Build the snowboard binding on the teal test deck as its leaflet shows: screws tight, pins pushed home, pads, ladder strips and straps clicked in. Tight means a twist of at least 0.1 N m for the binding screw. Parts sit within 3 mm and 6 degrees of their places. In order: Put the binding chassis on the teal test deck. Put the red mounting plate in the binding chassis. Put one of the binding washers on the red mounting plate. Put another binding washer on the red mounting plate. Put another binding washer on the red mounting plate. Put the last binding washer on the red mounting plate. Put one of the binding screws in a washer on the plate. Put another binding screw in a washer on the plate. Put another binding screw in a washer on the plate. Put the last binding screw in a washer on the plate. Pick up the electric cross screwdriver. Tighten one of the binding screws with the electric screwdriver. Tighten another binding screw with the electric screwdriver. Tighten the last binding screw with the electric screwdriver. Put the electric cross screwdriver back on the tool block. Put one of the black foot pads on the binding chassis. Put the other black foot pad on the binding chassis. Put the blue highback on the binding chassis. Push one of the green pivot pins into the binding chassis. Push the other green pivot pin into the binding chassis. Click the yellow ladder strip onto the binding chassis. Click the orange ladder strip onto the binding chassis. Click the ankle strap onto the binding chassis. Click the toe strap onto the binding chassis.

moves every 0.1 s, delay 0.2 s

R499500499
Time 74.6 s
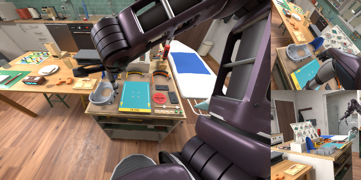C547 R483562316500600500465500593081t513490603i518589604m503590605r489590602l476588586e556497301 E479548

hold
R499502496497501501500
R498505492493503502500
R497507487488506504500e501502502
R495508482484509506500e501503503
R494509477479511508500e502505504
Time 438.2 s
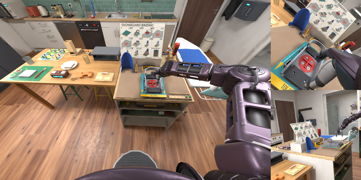C549 R543616371494600500502500600064t513501604i520578606m505577606r492534556l482533550e588552300 E500550

R499479499e500479500
R499478498e501479500
R499478499e501478500
R499478499e500478500
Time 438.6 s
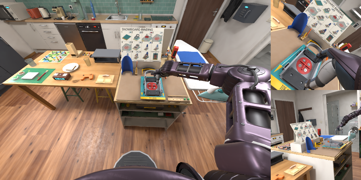C549 R543616371494600500502500600064t513501604i520578606m505577606r492534556l482533550e588552300 E500550

R499481499e500480500
R499487499e500485500
R499494499
hold
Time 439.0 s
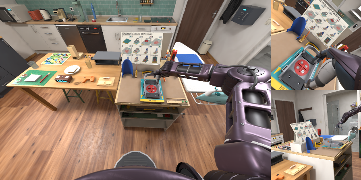C549 R543617371494600500502500600064t513501604i520578606m505577606r492534556l482533550e588552300 E500550

R499499499
hold
hold
B503501501
B511503505
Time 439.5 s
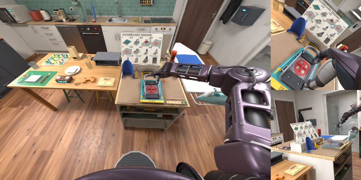C549 R543618371494600500502500600064t513501604i520578606m505577606r492534556l482533550e588552300 E500550

B522506511
B532510516
B541513520
B549515523
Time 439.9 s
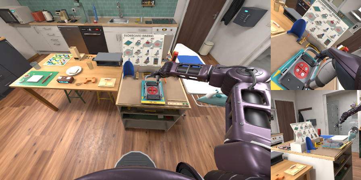C549 R542617372493600500502500600064t513501604i520578606m505577606r492534556l482533550e587552302 E500550

B554516525
B557517527
B556517527
B554517526
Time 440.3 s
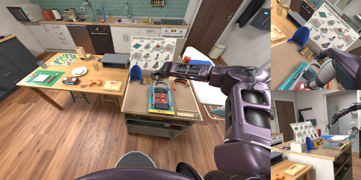C549 R542618371494600500502500600064t513501604i520578606m505577606r492534556l482533550e588552300 E500550

B548515524
B541512520
B533510516
B522507511
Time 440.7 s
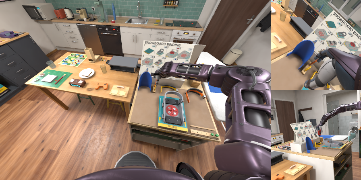C550 R543618371494600499502501600064t513501604i520578606m505577606r492534556l482533550e588551298 E500550

B511503505
hold
hold
hold
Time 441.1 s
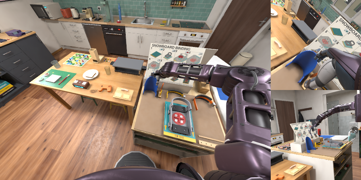C550 R543618370494600500502501600064t513501604i520578606m505577606r492534556l482533550e589551298 E500550

hold
hold
hold
hold
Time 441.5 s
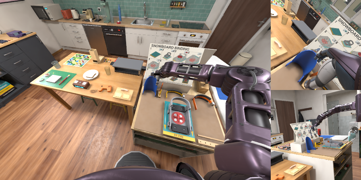C549 R543618371493600500502500600064t513501604i520578606m505577606r492534556l482533550e588552300 E500550

hold
hold
hold
E497500
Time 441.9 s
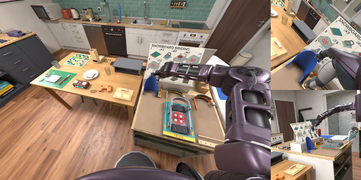C549 R543618371494600500502500600064t513501604i520578606m505577606r492534556l482533550e588551300 E500550

E478504
E447509
E413515
E388520
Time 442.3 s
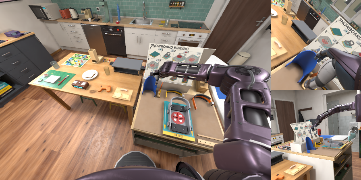C550 R539618372494600500500500600064t513501604i520578606m505577606r492534556l482533550e586551302 E499550

E378522
E386521
E409516
E444510
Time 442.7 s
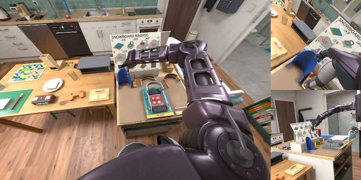C554 R479617375494600497459500591064t513501604i520578606m505577606r492534556l482533550e550550331 E475555

hold
hold
hold
hold
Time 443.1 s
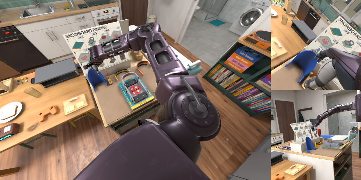C557 R436616362495600495433500574064t513501604i520578606m505577606r492534556l482533550e518549341 E457558

hold
hold
R495499504500502499500t500507500i500495500m500494500
R489500511499504498500t500514500i500489500m500488500
R480501518499506497500i500489500m500488500
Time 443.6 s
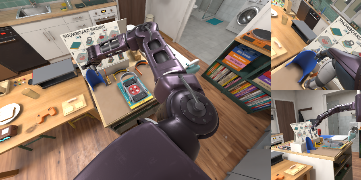C557 R435616361496600495432500574064t513501604i520577606m505577606r492534556l482533550e517549341 E456558

R473501524500508497500t500512500i500489500m500488500
R469501525502511498500t500508500i500493500m500494500
R470501523504511499500t500502500i500494500m500494500
R476502517505509499500t500502500i500495500
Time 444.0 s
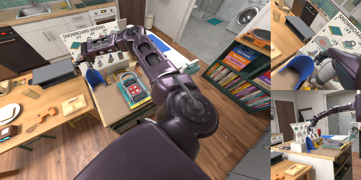C557 R426616370499600494440504580035t513516604i520564606m505563606r492534556l482533550e506551338 E456558

R484501511505507500500t500502499i500497499m500497499
R492500505503504500500t501512498i499493499m500494498r500500498l500500499
Rt500503499i500497499m500498499r500500499l501500500
Rt500508498i499495499m500495498r500500498l501500499
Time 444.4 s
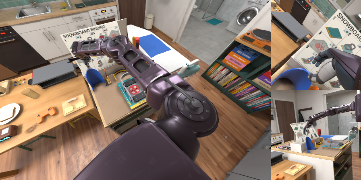C557 R417617378500600499450501587026t513519604i520559605m505558605r492534556l482533550e491556331 E456558

Rt499495501i500503500m500503501r500500501l500500501
R500501498i500504501
R501508497
R502516496
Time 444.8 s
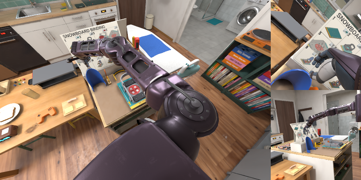C557 R417617378500600500451500587019t513524603i519556604m505556604r492534555l482533549e489556330 E456558

R502520496
R501520496e497509496
R501518497
R500515498
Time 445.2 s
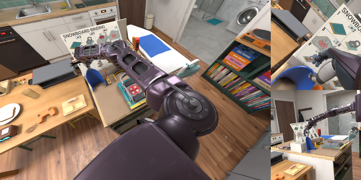C557 R418625377500600500451500587026t512520604i520559605m505558605r492534555l482533550e489560330 E456558

R500509498
hold
hold
Rt500504500i500495500m500495500
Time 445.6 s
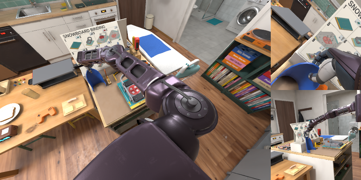C557 R418630377500600500451500587026t512520604i520559605m505558605r492534555l482533550e487563328 E456558

hold
Rt500504500i500495500m500495500
Rt500504500i500495500m500495500
Ri500495500m500495500
Rt500503500i500494500m500495500
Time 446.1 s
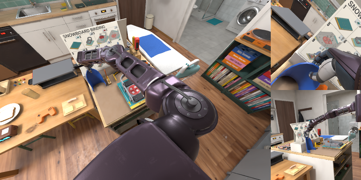C557 R418630377500600500451500587018t512524604i520554605m505554605r492534555l482533550e487563328 E456558

Rt500503500i500494500m500495500
Rt500503500i500494500m500495500
Rt500504501i500494500m500495500
Rt500504500i500499499m500500499
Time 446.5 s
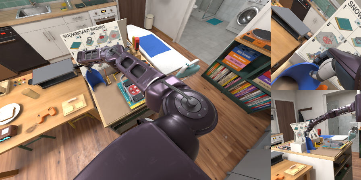C557 R418630377500600500451500587009t513527604i520548606m505548605r492534555l482533550e487563328 E456558

Rt500504500i500501499m500502500
Rt500503499i499496499m500498499
Rt501506498i499493498m500495499r500500499l501500499
Rt501509497i498489497m500492497r500500497l501500498
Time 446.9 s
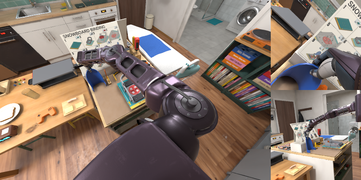C557 R418630377500600500451500587003t513531605i520546606m505547605r492534555l482533550e487563328 E456558

Rt501510497i498491497
Rt501511496i498493497m500496498l500500498
Rm499496498r500500498l500500498
Rr500500498
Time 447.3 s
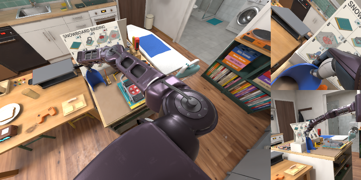C557 R418630377500600500451500587000t513531605i521543606m506544605r492534553l482533548e487563328 E456558

hold
Rr500500498l500501498
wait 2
R501499498r500501498l500501498
hold
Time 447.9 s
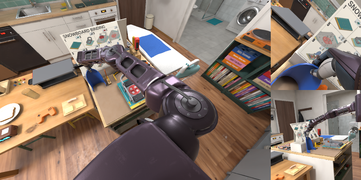C557 R418630377500600500451500587000t512531604i521543606m505544605r492533550l482534545e487563328 E456558

hold
hold
R500492498r500501499l500500499
R500484498
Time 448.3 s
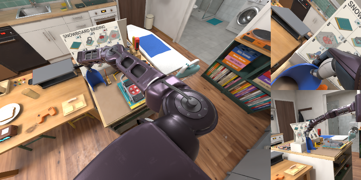C557 R418630377500600500451500587000t512531604i521543605m505544605r492534548l482535543e488563328 E456558

R500474498
R502467498
R504464498501501499500
R509467497
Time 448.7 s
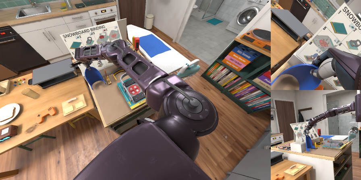C557 R418622377500600500451500587000t512531604i521543605m505544605r492535547l482535543e489559330 E456558

R518473496502502496500
R528477496502504494500e521474510
R534481495502505493500
R537483495502505493500
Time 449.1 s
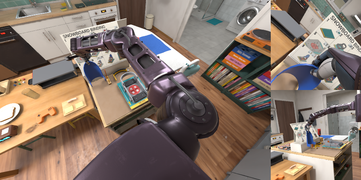C557 R424610376504600502453500588000t512531604i521543605m505544605r492535547l482535542e496550334 E456558

R538484495502504494500
R539485495501503495500
R539487496500503495500t503511497i498494498r499501499
R540489496499502496500
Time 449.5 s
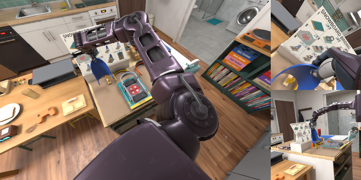C557 R439603375512599505459500591000t512531604i521543605m505544605r492535547l482535542e507541338 E456558

R540490496499501497500e536490504
R541491497498500498500e537493503
R541494497497500499500e541496501
R542496498496499500500e545499499
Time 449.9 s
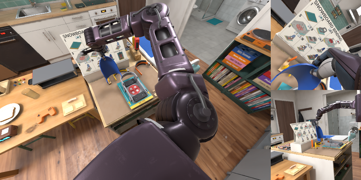C557 R456598373517599504461502592000t513531605i520543606m505544605r491536547l481535542e522536341 E456558

R541497498496497502500
R540499499495496503500
R540502499494495505500
R538503500494494506500
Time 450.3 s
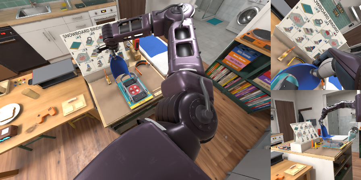C557 R474597373514599500458506591000t513531605i520543606m505544605r491536547l481535542e541536340 E456558

R531505500495495505500
R523507499495496504500
R512511499
R504512499
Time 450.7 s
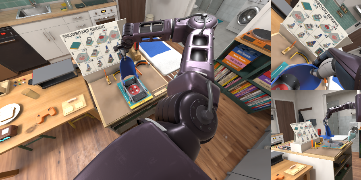C557 R488599373507600493451510586000t513531605i520543606m505544605r491536547l481535542e559542335 E456558

R499508499
hold
hold
hold
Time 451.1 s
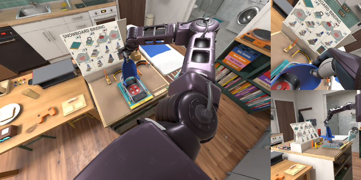C557 R491604373506599491450511586000t513531605i520543606m505544605r491536547l481535542e563544334 E456558

R499505500
R497510503
R495510507501500500500
R493507511
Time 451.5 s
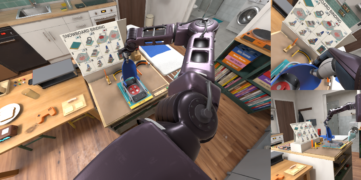C557 R490605374506599491450511586000t513531605i520543606m505544605r491536547l481535542e562544334 E456558

R491504512e487497505
R491503512e486496505
R492502510
R494504508
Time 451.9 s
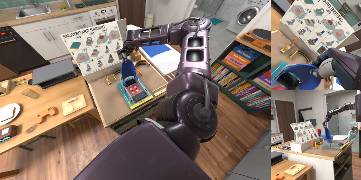C557 R487609379506599492450510586000t513531605i520543606m505544605r491536547l481535542e558544336 E456558

R496505506
R497505504t501511496
R498503502
hold
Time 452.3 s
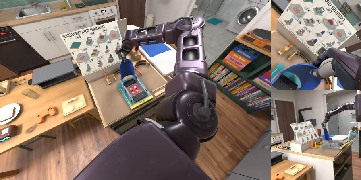C557 R485611383506599492450510586000t513531605i520543606m505544605r491536547l481535542e553544338 E456558

hold
R500498498
hold
R499498499500501500500
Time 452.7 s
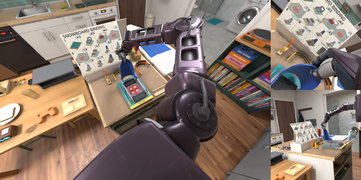C557 R485612383506599492450510586000t512531605i520543606m505544605r491536547l481535542e552544338 E456558

R497498500500502499500
R497500501
R498501500500501499500
R500502499
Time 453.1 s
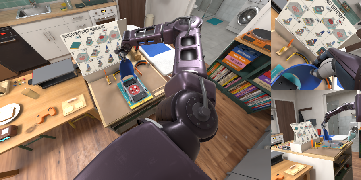C557 R484611384506599492451510587000t512531605i520543606m505544605r491536547l481535542e551544339 E456558

R500503499
R500502498
R500500498
hold
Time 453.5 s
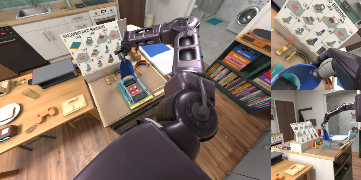C557 R484613384507599492452511587000t512531605i520543606m505544605r491536547l481535542e550544339 E456558

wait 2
R500497498
R500495497
R500494497
R501494497
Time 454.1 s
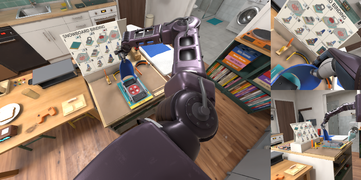C557 R484613384507599491452511587000t512531605i520543606m505544605r491536547l481535542e551544339 E456558

hold
hold
hold
R498499500
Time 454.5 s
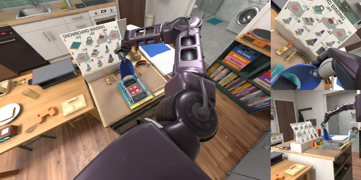C557 R485611383507599492452511587000t512531605i520543606m505544605r491536547l481535542e551544339 E456558

R498500501500501500500
R499501500
R499502499
R499503499
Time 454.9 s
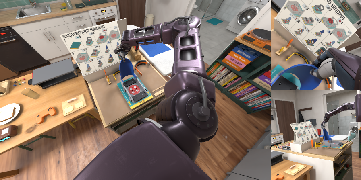C557 R484612384507599491452511587000t512531605i520543606m505544605r491536547l481535542e551544339 E456558

R500503499
hold
R500500498
hold
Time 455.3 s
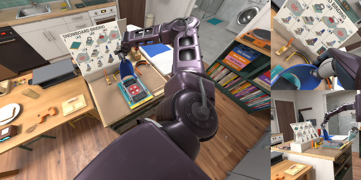C557 R484613384507599491452511587000t512531605i520543606m505544605r491536547l481535542e550545339 E456558

hold
Rt501506498i499497499m500498499
R500500498t500499500i500499500m500499500
Rt500498500i500502500m500502500
Rt500496500i500504500m500504500
Rt500490500i500513499m500512500r500500501l500500501
Rt501489499i501517498m500512500r500498505l501498504
Rt500494500i500515499r500499504l500499503
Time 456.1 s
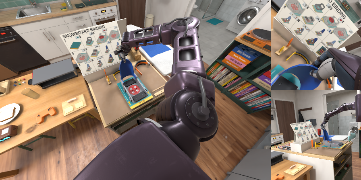C557 R484613384507599491452511587005t512527605i520544606m505547605r491536547l481535542e550545339 E456558

Rt500499500i500506499r501498504l501498505
Rr500499504
Rr500499504l501499503
Rr500501503
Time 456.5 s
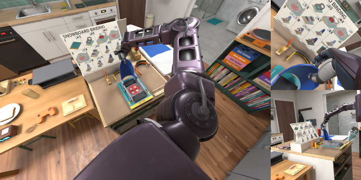C557 R484613384507599491452511587026t512520605i520559605m505557605r492534551l482533547e550545339 E456558

Rr500500502l500500501
Rr500500501l500500501
hold
hold
Rt500506500i500496500m500495500
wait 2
